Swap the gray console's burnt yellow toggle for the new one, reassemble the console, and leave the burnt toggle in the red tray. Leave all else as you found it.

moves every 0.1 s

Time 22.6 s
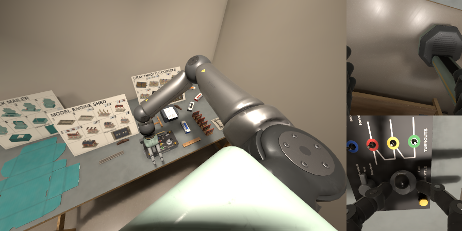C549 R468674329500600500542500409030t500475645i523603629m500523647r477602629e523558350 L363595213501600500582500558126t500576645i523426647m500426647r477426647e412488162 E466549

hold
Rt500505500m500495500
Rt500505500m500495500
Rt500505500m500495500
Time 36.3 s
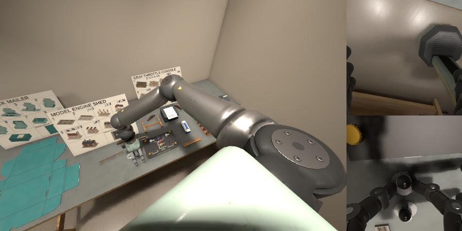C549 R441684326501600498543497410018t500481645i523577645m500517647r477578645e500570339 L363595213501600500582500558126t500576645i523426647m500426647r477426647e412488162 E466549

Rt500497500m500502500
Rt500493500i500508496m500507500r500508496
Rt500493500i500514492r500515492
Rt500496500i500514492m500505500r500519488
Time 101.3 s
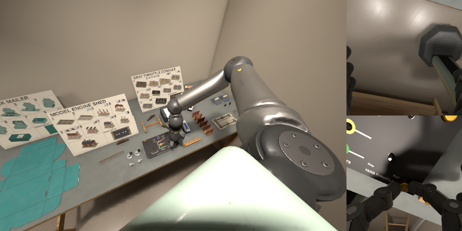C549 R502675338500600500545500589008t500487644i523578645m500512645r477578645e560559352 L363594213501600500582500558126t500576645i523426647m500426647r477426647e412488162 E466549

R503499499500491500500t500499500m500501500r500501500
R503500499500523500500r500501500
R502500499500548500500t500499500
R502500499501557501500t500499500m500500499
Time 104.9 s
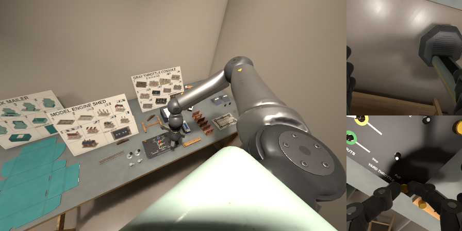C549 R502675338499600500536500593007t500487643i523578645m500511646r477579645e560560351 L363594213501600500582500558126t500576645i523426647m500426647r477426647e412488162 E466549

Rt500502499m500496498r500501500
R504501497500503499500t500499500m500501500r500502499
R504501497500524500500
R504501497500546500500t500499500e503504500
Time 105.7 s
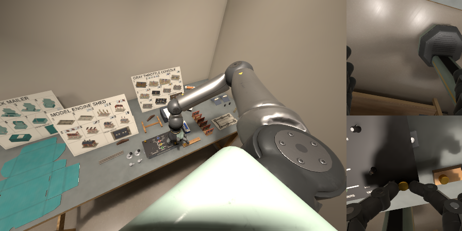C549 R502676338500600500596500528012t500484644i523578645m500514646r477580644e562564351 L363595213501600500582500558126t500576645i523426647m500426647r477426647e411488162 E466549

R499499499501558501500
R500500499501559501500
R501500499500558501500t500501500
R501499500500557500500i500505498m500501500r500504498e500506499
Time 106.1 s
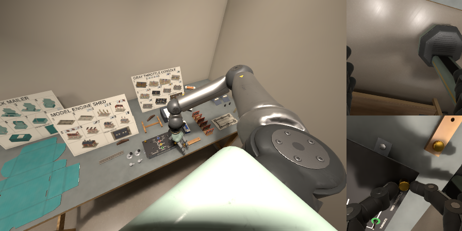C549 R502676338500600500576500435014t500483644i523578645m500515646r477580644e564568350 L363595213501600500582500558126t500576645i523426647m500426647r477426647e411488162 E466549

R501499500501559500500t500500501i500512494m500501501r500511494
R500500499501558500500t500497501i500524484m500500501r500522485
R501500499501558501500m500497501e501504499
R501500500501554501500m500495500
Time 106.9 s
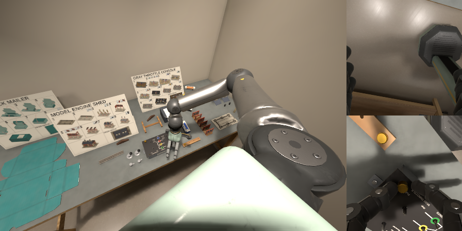C549 R502676338501600500482500402016t500483644i523600631m500516647r477600631e565570350 L363595213501600500582500558126t500576645i523426647m500426647r477426647e411488162 E466549

R499499500499443500500i500494505r500494505e496493502
R499499499499441500500t500507498i500494505r500494505
R500499499499440500500i500493505m500490496r500493505
R500499499500440500500i500493504r500493504e495492502
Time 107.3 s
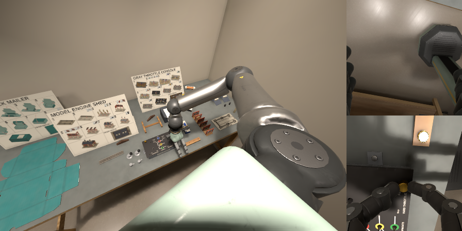C549 R502676338501600500564499423009t500485644i523593637m500512645r477593637e564568350 L363595213501600500582500558126t500576645i523426647m500426647r477426647e411488162 E466549

R500499498500441500500i500493504r500493504
R500499498499442500500i500493504r500493504
R500499498499441500500i500493504r500493504
R501499498499441500500i500493504r500493504e495493501
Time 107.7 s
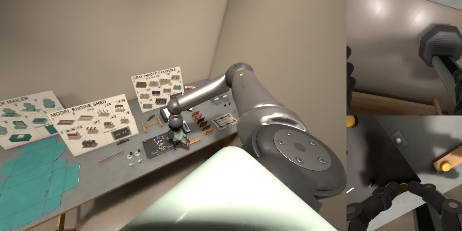C549 R502676338500600500600500490009t500485644i523586641m500512646r477586641e563565351 L363595213501600500582500558126t500576645i523426647m500426647r477426647e411488162 E466549

R501499498499441499500i500494503r500494503
R501499498499440499500
R502500498499442500500e495492501
R502499499499446500500t500505498m500491497
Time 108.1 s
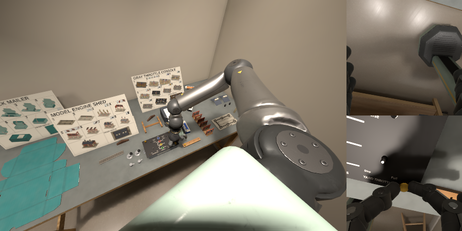C549 R502676338500600500562500579009t500486644i523579645m500512646r477579645e561561351 L363595213501600500582500558126t500576645i523426647m500426647r477426647e411488162 E466549

R502499499500466500500t500502499i500501500m500497499r500501500
R502500498500492500500t500499500m500501500
R502500498500523500500
R501500499500547500500t500499500
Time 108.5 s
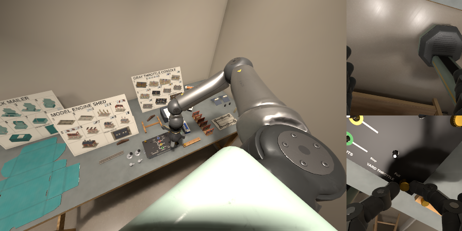C549 R503676338500600500550500586012t500485644i523580644m500514646r477580644e561561352 L363595213501600500582500558126t500576645i523426647m500426647r477426647e412488162 E466549

R500499499501556500500t500499500m500500499e502506500
R500499499501559501500t500499500
R500499499501559501500t500499500
R500500499501559501500e501506499
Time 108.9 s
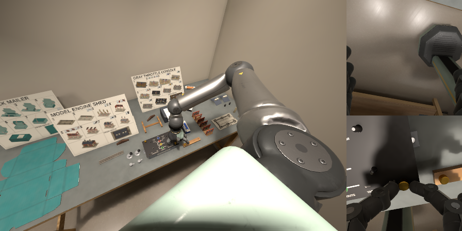C549 R502675338500600500598500518013t500484644i523580645m500514645r477580644e563564351 L363595213501600500582500558126t500576645i523426647m500426647r477426647e411488162 E466549

R500500500501558500500
R500500500500558500500t500501500
R500500500500559501500
R500499500501559501500e503505499
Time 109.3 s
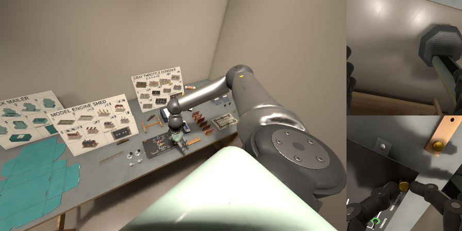C549 R502676338500600500576500435013t500484644i523580645m500514645r477580644e564567350 L363595213501600500582500558126t500576645i523426647m500426647r477426647e412488162 E466549

R501499500501558500500
R501500499501558500500t500498501i500522485m500501501r500522485
R501500499501558500500m500498501
R501499500500554501500i500519486e501503499
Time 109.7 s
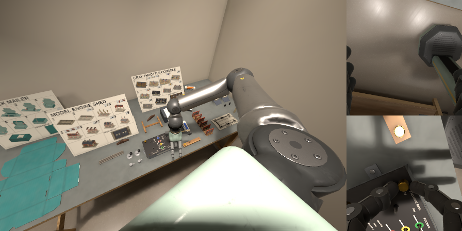C549 R502675338500600500509500400014t500483644i523590639m500515646r477590639e565570350 L363595213501600500582500558126t500576645i523426647m500426647r477426647e412488162 E466549

R501500500500534501500m500496500
R501500500500509500500m500495500
R501500499500478499500t500502499i500501499m500498499
R501500499500453499500t500505498i500498502m500493497r500498502
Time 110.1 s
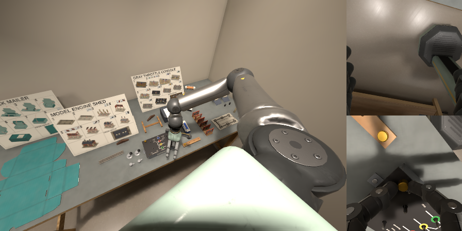C549 R502675338500600500483500401012t500482645i523602629m500512647r477602630e565570350 L363594213501600500582500558126t500576645i523426647m500426647r477426647e412488162 E466549

R501500499499443500500t500508497i500494505m500489495r500494505
R501499500499441500500t500508497m500488495
R501499500500442500500i500494505r500494505e495491502
R501499499500443500500i500494505r500494505
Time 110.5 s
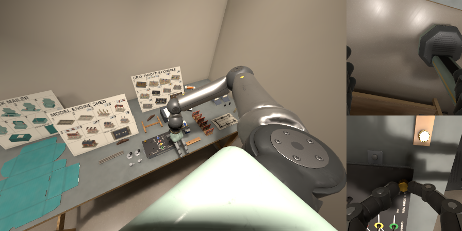C549 R502675338500600500565500424009t500485644i523597634m500511646r477596634e564567350 L363594213501600500582500558126t500576645i523426647m500426647r477426647e411488162 E466549

R501499499499442500500i500493505r500493505
R501499499499442499500i500493505
R501499499500442499500i500493504e494493502
R501499499500442500500i500493504r500496503
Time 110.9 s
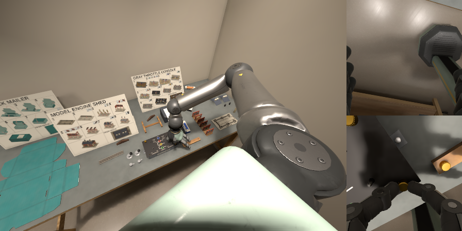C549 R502676338501600500600499502009t500485644i523589639m500511646r477590639e562565351 L363595213501600500582500558126t500576645i523426647m500426647r477426647e411488162 E466549

R501499499499442500500i500493504r500495503
R501499500499441500500t500506498i500493504r500496502e495492501
R501499500499442500500r500499500
R501499499500446499500r500499500
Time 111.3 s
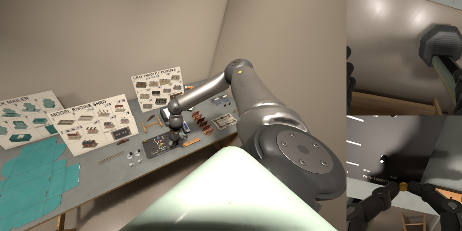C549 R502676338500600500570500572009t500485644i523582643m500511646r477585642e561561351 L363595213501600500582500558126t500576645i523426647m500426647r477426647e411488162 E466549

R501499499500467499500i500498501r500496502
R501499499500488500500
Rm500488495r500495502
R501499499500500500500
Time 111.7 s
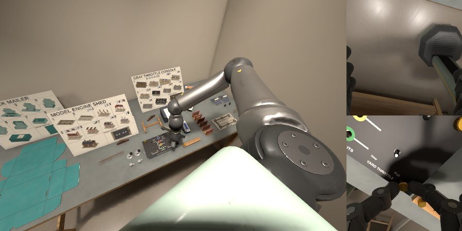C549 R503676338500600500536500593009t500485644i523580645m500511646r477580644e560561351 L363595213501600500582500558126t500576645i523426647m500426647r477426647e411488162 E466549

Rt500505498m500491496
Rt500502500m500497499r500502500
R501499499500504500500t500499500m500501500r500503499
R501499499500524500500
R501499499501547501500t500499500m500501500e502505499
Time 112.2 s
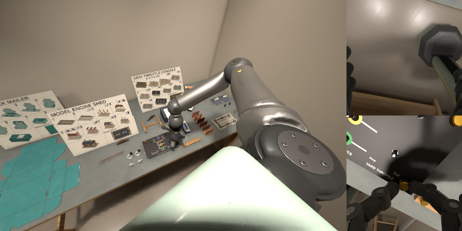C549 R503676338501600500550500587012t500484644i523580645m500513646r477582644e561561351 L363595213501600500582500558126t500576645i523426647m500426647r477426647e412488162 E466549

R500499499501557501500t500499500
R500500499500557501500
R500500499501558501500e502507499
R500499499501558500500
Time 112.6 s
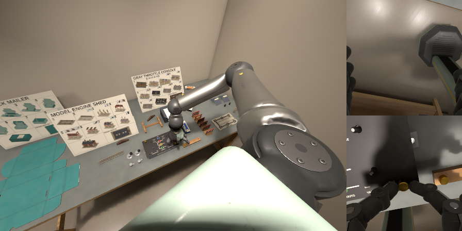C549 R502676338500600500596500528013t500483644i523580645m500514646r477582643e562564351 L363595213501600500582500558126t500576645i523426647m500426647r477426647e411488162 E466549

R500499499501558500500
R500500500501559501500t500501500e502506499
R500500500501559501500
R501499499500558501500
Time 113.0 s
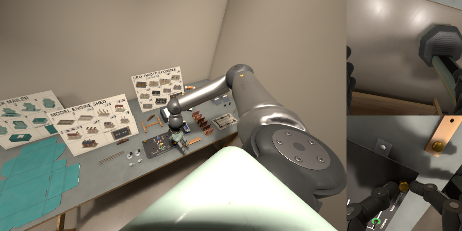C549 R502675338500600500576500435013t500483644i523580645m500514646r477582643e564567351 L363595213501600500582500558126t500576645i523426647m500426647r477426647e412488162 E466549

R501499499500558501500
R501500500501558500500t500499500i500523484m500499500r500520486e499506499
R501500500501558500500m500495500
R500499499501555500500
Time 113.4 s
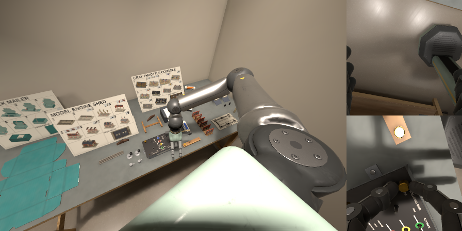C549 R502675338500600500497500400013t500483644i523595635m500513647r477595635e565570350 L363595213501600500582500558126t500576645i523426647m500426647r477426647e411488162 E466549

R501499500500534500500m500499500
R501500500500508500500t500503499i500501499m500496498r500501499
R501500500500477500500t500506498i500496504m500491495r500495504e498494502
R500500500500453500500t500508497i500494505m500487494r500494505
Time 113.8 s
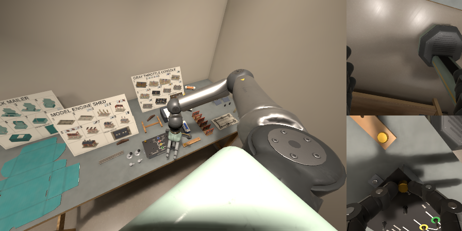C549 R502675338500600500483500402011t500483644i523601630m500512646r477601631e565570350 L363595213501600500582500558126t500576645i523426647m500426647r477426647e411488162 E466549

R500499500499443500500i500494505r500494505
R500499499499441500500i500494505r500494505
R500499499500441500500i500493505r500493505e495492502
R500499499500441500500r500493505
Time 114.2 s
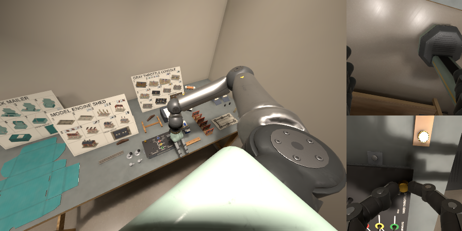C549 R502675338500600500564500423009t500485644i523595636m500512646r477593637e564567350 L363594213501600500582500558126t500576645i523426647m500426647r477426647e411488162 E466549

R500499499499441500500i500493505r500493504
R501499499499441499500t500506498i500493504r500493504
R501499498500442499500e495493502
R501499498500442500500i500497502r500494503
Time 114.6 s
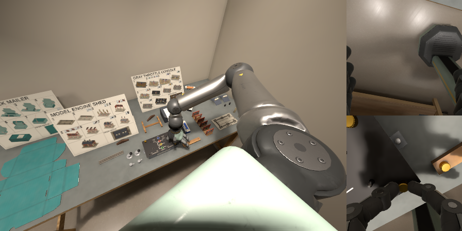C549 R502675338500600500600500501009t500485644i523585642m500512646r477585642e562565351 L363595213501600500582500558126t500576645i523426647m500426647r477426647e411488162 E466549

R501499498499441500500i500496502r500494503
R501499499499441499500e493491502
R502499499499441499500i500498501r500496502
R502499498499445499500t500505499m500491497r500498501
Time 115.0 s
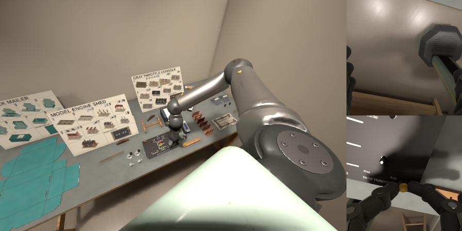C549 R502675338500600500562500578009t500484644i523582644m500511646r477580644e561561351 L363595213501600500582500558126t500576645i523426647m500426647r477426647e411488162 E466549

R502499498500466500500t500502499m500497499r500501500
R502499498500492500500t500499500m500501500r500502499
R502499499500523500500
R501500499500547500500t500498500m500500499e500504500
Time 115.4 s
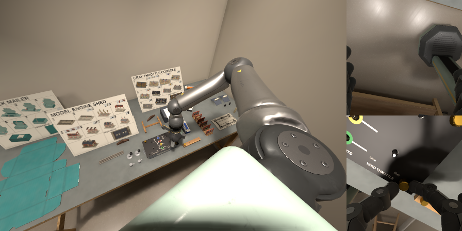C549 R503675338500600500550500587012t500484644i523583643m500513647r477581644e561561351 L363595213501600500582500558126t500576645i523426647m500426647r477426647e412488162 E466549

R500500499501557501500
R500500499501559501500
R500499499501558501500
R500499500501558501500t500501500e502506499
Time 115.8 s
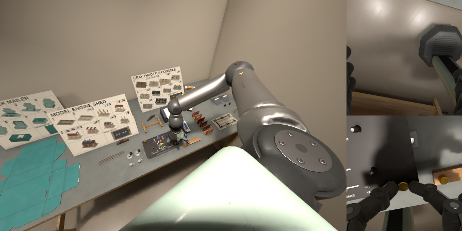C549 R502675338500600500598500518013t500483644i523583643m500513646r477581644e563564351 L363595213501600500582500558126t500576645i523426647m500426647r477426647e412488162 E466549

R500499499500558501500
R500500499500558500500t500502500
R500500499501558500500
R500499500501558500500e500506499
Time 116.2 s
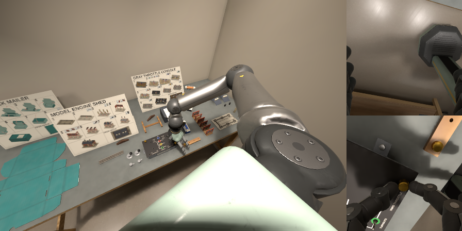C549 R502675338500600500576500435012t500484644i523583643m500513646r477581644e564567350 L363594213501600500582500558126t500576645i523426647m500426647r477426647e412488162 E466549

R501499500501558501500
R501500500501558501500t500499500i500519486m500501500r500522485e502504499
R501500499500558500500t500502500i500518487m500496499r500520487
R501499499500554500500t500505499i500510493m500491497r500512493
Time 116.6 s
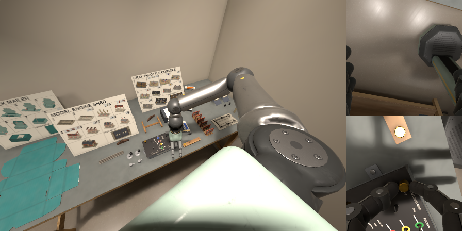C549 R502675338500600500498500400013t500483644i523595635m500514646r477596635e565570350 L363595213501600500582500558126t500576645i523426647m500426647r477426647e411488162 E466549

R501500499501535500500t500507498i500494504m500488496r500496503
R501500500501509500500i500494505r500494505
R501499499500477500500t500507497i500493505m500489496r500494505
R501499499499453500500i500493504r500494504e498493502
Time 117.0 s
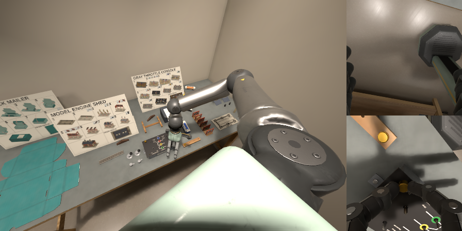C549 R502675338500600500483500402009t500485644i523592637m500511645r477593637e566571350 L363595213501600500582500558126t500576645i523426647m500426647r477426647e411488162 E466549

R501500499499443500500i500493504r500496503
R500499499499441500500i500493504r500497502
R500499499499441500500i500493504r500497502e495492502
R501500499500441500500i500493504r500499501
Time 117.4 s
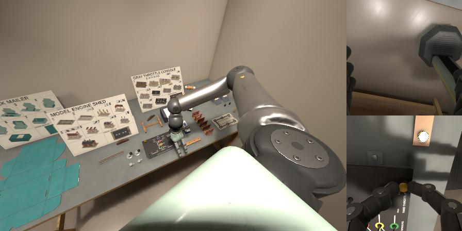C549 R502675338500600500555500417009t500485644i523585642m500511646r477589640e564567350 L363594213501600500582500558126t500576645i523426647m500426647r477426647e412488162 E466549

R501499499500441500500
R501499499500441499500
R501500499499442499500e494493502
R501499498499442499500
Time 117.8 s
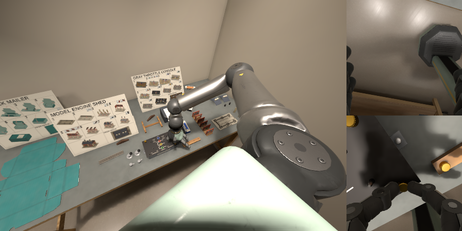C549 R502675338500600500600500491009t500485644i523579645m500511646r477588641e563564351 L363595213501600500582500558126t500576645i523426647m500426647r477426647e411488162 E466549

R501499498499442500500
R502499499499442500500e497493501
R502499499500442500500
R502499499500445499500
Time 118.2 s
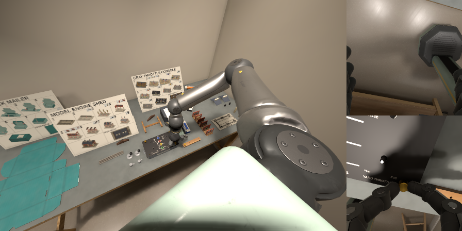C549 R502675338500600500562500579009t500485644i523579645m500511646r477588641e561561351 L363595213501600500582500558126t500576645i523426647m500426647r477426647e412488162 E466549

R502500499499466499500
hold
R502499498500499500500
hold
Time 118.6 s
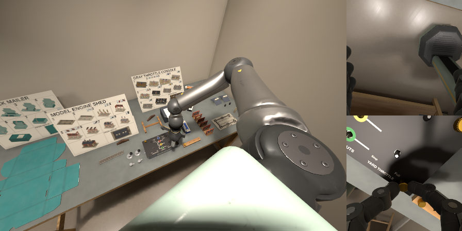C549 R502675338500600500535500594009t500485644i523579645m500512646r477587641e561560351 L363595213501600500582500558126t500576645i523426647m500426647r477426647e412488162 E466549

Rt500505499i500499500m500491497
R502500499500500500500t500502500i500499500m500497499
R502500499500504500500t500499500i500501500m500500499r500501500
R502500499500525500500i500501500m500501500e500502500
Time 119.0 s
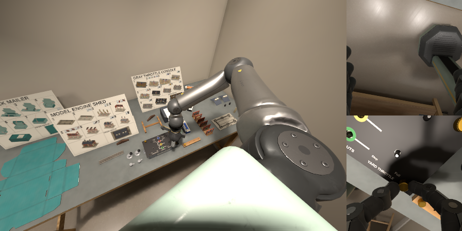C549 R502675338500600500537500593010t500485644i523578645m500513646r477588641e561561351 L363595213501600500582500558126t500576645i523426647m500426647r477426647e412488162 E466549

R501500499501546500500t500499500
R500500499501556501500t500499500
R500500499501558501500r500499501e504507499
R501499499501557501500r500500501
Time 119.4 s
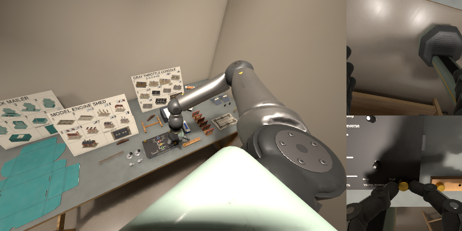C549 R503675338500600500587500550013t500484644i523579645m500514646r477588641e562563351 L363595213501600500582500558126t500576645i523426647m500426647r477426647e411488162 E466549

R500499500501557501500r500499501
R500500500500557500500e501505500
R500500499500558500500
R500499500501557500500
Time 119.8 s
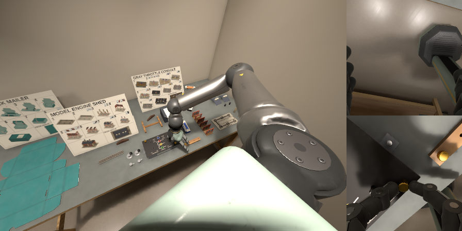C549 R502675338500600500590500456013t500483644i523579645m500514646r477587641e563566351 L363594213501600500582500558126t500576645i523426647m500426647r477426647e412488162 E466549

R501499499501557501500
R501500499501557501500e503504499
R501500500501557500500
R501499500500556500500
